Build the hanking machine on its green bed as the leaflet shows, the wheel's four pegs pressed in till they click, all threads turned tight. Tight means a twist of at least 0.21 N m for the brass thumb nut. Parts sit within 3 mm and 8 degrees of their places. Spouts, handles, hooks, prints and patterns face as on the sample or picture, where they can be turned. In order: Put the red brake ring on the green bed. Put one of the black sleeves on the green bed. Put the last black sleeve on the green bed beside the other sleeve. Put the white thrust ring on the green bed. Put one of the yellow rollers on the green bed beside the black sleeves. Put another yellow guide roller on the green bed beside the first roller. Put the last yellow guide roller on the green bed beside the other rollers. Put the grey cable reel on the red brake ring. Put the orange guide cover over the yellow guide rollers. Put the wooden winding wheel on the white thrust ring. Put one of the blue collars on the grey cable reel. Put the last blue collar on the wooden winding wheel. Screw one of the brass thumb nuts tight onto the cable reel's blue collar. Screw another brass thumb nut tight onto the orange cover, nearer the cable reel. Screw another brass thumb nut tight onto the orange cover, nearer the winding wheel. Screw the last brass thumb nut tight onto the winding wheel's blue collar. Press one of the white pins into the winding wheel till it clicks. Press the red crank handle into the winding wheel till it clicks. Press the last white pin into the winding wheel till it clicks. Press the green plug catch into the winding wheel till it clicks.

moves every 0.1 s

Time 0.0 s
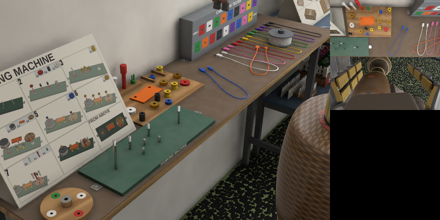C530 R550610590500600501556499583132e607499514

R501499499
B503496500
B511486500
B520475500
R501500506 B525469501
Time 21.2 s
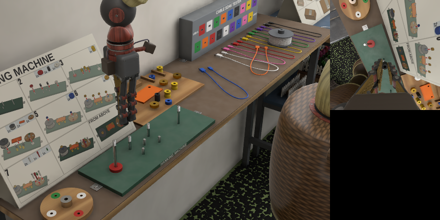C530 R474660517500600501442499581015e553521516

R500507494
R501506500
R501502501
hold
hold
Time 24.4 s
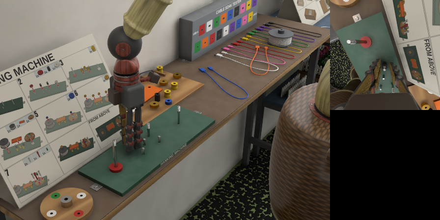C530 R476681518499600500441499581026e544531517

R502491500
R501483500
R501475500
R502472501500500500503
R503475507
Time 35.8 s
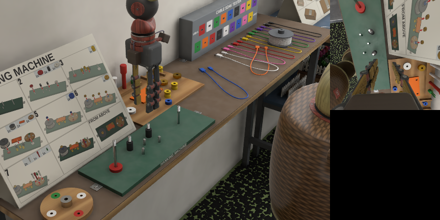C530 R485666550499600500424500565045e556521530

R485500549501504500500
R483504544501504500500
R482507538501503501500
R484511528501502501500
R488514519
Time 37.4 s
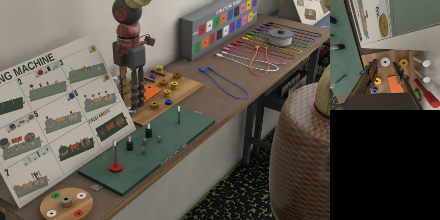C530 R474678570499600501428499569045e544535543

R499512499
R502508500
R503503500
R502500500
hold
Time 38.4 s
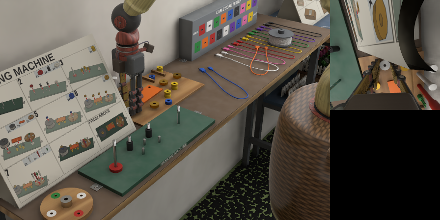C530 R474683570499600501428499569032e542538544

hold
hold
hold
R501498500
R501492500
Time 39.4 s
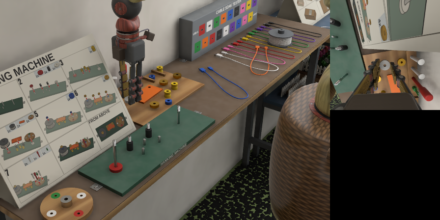C530 R474673570499600501428498569031e546532542

R501492500
hold
hold
hold
R504492499
R508485497
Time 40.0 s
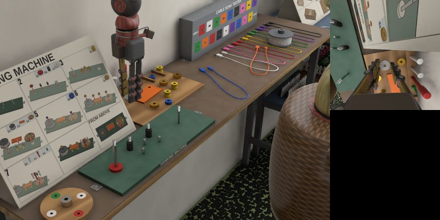C530 R474671569499600501428498569031e547531542

R517478491
R527475485500500499500
R535474480
R540475477499500499500
R543477475
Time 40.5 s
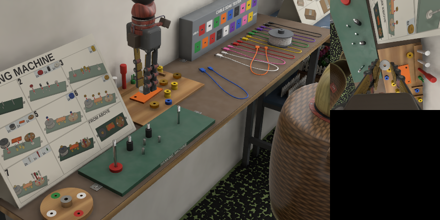C530 R488660561498600501428498569031e561519535

R542479475
R538483478
R533488481499500498500
R526493486
R518499490
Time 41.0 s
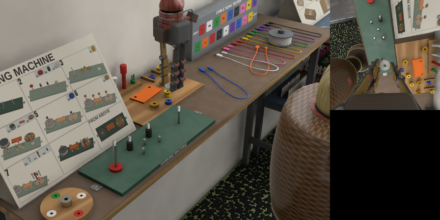C530 R506653551499600501428499569031e577510528

R510504495
R505507498
R502505500
hold
hold
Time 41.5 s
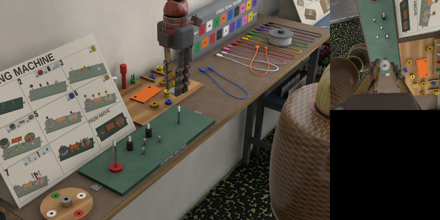C530 R508655549500600500428500569031e576510528

hold
R503504502
R505512504
R507519505
R507521505500500501500
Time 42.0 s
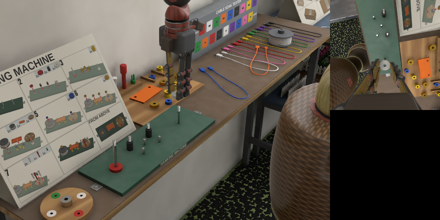C530 R509660551500600500428500569031e574512529

R506519503501500502500
R504515501502500503500
R502510500502500503500
R502509499501500502500
R501509500501500501500
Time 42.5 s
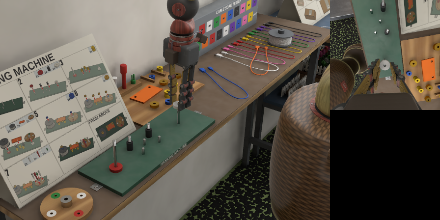C530 R510668551497600502428496569031e571515531

R502510500
R502509500
R502508499
hold
hold
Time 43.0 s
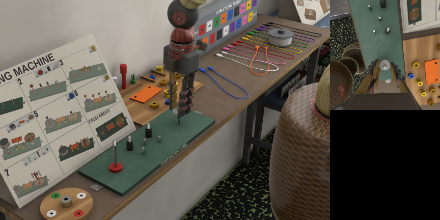C530 R510673551496600503428496569031e568517531

hold
R501501500498500499500
R501505501497500497500
R501509501497500497500
R501512500
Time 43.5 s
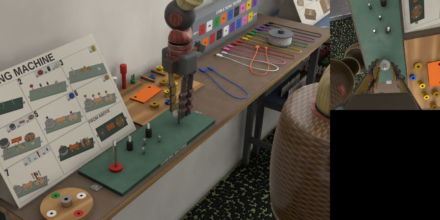C530 R510675551500600500428500569031e565519533

R501513500
R501514500
R501512500
R501509500500500501511
hold
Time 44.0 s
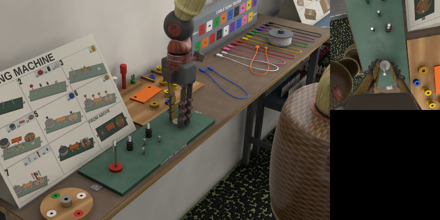C530 R510682551500600499428500569031e560523535

hold
R501501500500500500500
hold
hold
R502497501
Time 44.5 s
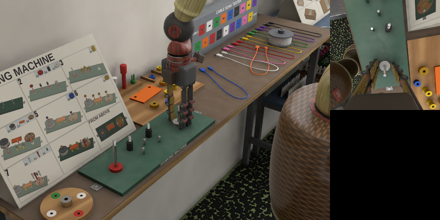C530 R510683551500600500428500569042e560524535

R502491501
R501482500
R500471500
R501464500
R501465502
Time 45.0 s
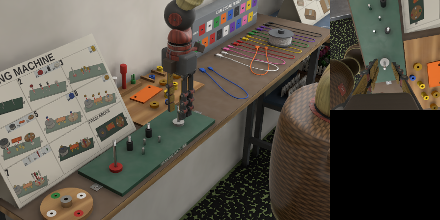C530 R510673551499600500428499569042e567518532

R501471505500501500491
R500479516500503500500
R499485529500505500500
R500491542499511499500
R500495551500517500500
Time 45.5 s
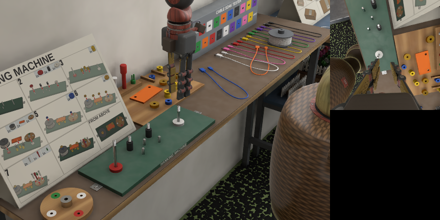C530 R509663562499600499434500575033e572515535

R499497556501520500500
R500500556501520500500
R500501555501520500500
R500503554502520500500
R499505551502519500500
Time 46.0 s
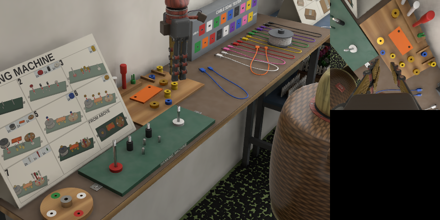C530 R509663591499600500464500593033e569519549

R500507546501516500500
R500511537501511500500
R501513527501506500500
R501513514
R501511505
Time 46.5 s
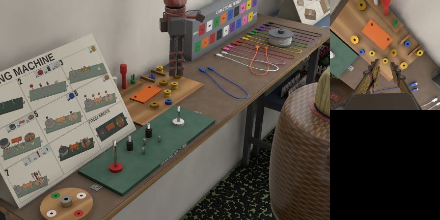C530 R508669608500600500481500598033e565526560

R501506500
hold
hold
hold
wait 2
R500499499
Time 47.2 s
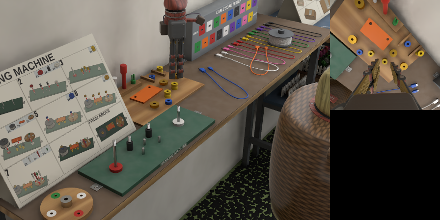C530 R508671608499600501481499598033e564527560

hold
hold
Re495498504
hold
hold
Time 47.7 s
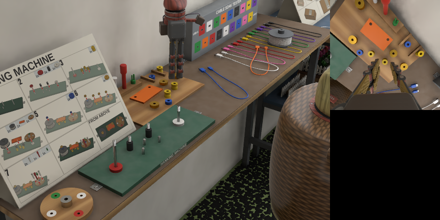C530 R508671608499600501481499598033e564527561

R502507500
R502514500
R502521499
R501521500
R502517499
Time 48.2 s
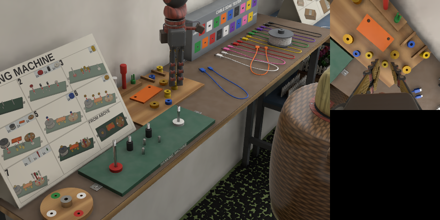C530 R508679608500600500481500598033e561531563

R501510500
R501504499
hold
hold
R501499500500500500467
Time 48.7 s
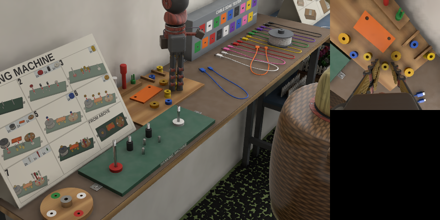C530 R508683608499600501481499598033e559533564

hold
hold
R501498500
hold
hold
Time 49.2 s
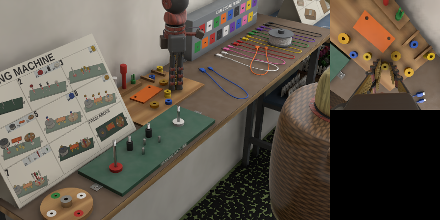C530 R508683608499600501481499598020e559533564

hold
hold
hold
hold
R501497500
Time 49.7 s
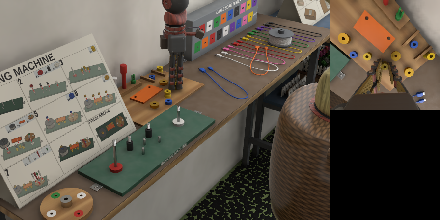C530 R508683608499600500481499598019e559533565

R501492500
R501485500
R501478500
R501474499
R501477500
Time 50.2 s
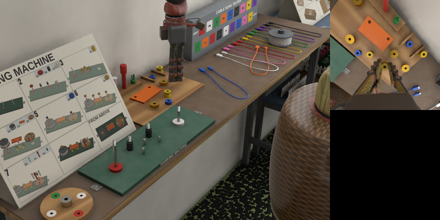C530 R508674608499600501481499598019e562529562

R501484500
R501492500
hold
hold
R500494495
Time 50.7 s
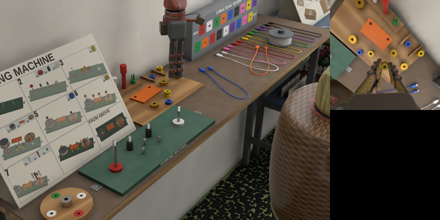C530 R508671608500600500481499598019e564527561

R498489488
R494486477
R491487466500499500500
R488490456500498500500
R486492450499497500500
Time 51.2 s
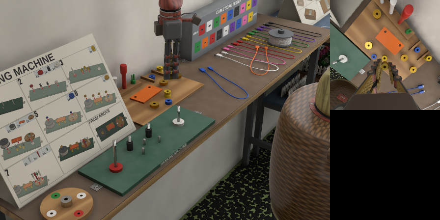C530 R503666592499600501479499598019e565522552

R486494448499496500500
R486494449499496500500
R487495449499496500500
R486495449499496501500
R486496449499496501500
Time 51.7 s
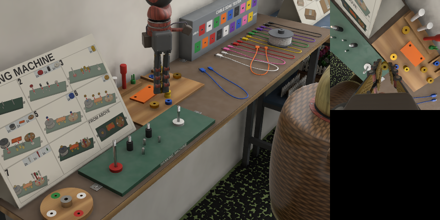C530 R496664565499600501472499596019e563519539

R487497449499497500500
R487497450498497500500
R487498451498496500500
R487498453499496501500
R487500454499497501500
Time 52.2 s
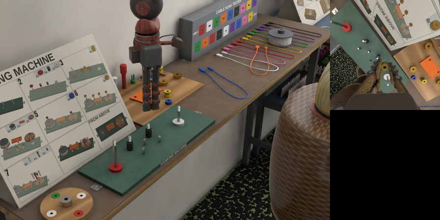C530 R489664540500600501466499594019e560519527

R488501457499498501500
R489503461499498500500
R492506469
R495509478
R498510489
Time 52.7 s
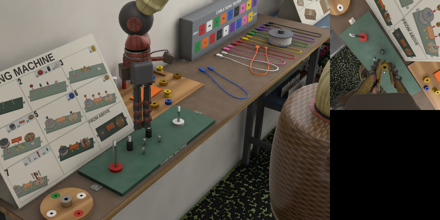C530 R484668523500600500464500593019e555521519

R500509496
R502505500
hold
hold
hold
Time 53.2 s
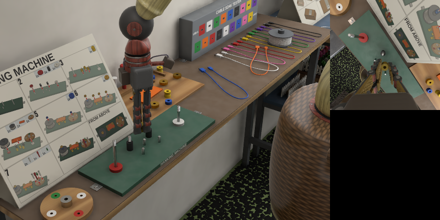C530 R484670523500600500464500593019e554523519

R505504502
R509509504
R509513504500500501500
R505512502
R503512501501500501500
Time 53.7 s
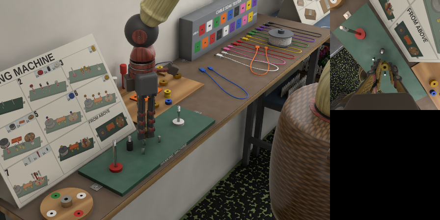C530 R486676524499600500464500593019e552524520

R502510500
R501509500
R501509500
R501509500
R501507500
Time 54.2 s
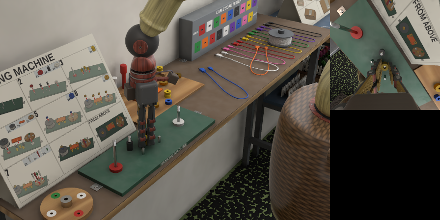C530 R486682524499600500464499593019e549528520

R501504500
hold
hold
R502499501500500500511
hold
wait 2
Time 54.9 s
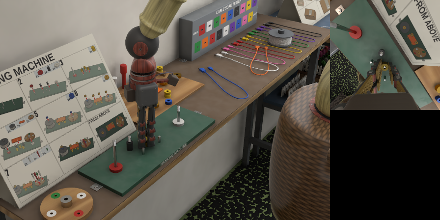C530 R486683524499600500464499593020e548528520

hold
R501498500
hold
hold
R501494500
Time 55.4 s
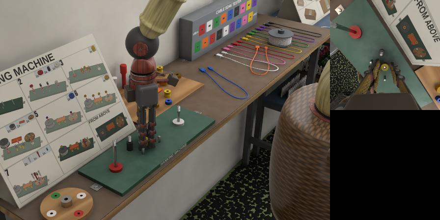C530 R486683524499600500464499593030e548529520

R501487500
R501477500
R501468500
R502465503500500500503
R503467509500501500500
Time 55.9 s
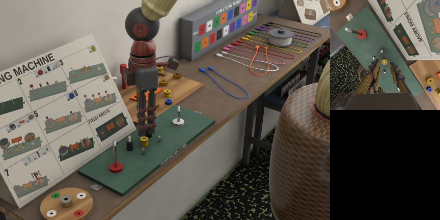C530 R487670524498600500464499593030e555522519

R506475522500507499500
R509480536500516499500
R511485547500524500500
R513489552500529500500
R514493554500532500500
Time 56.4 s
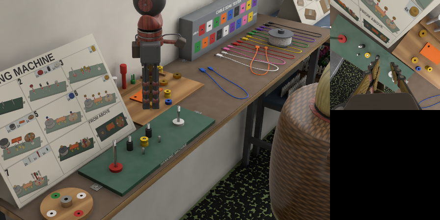C530 R491662545499600500500500600033e562517527

R514496554501533500500
R514498554501532500500
R514499554501532499500
R513500553501532499500
R513502551501531500500
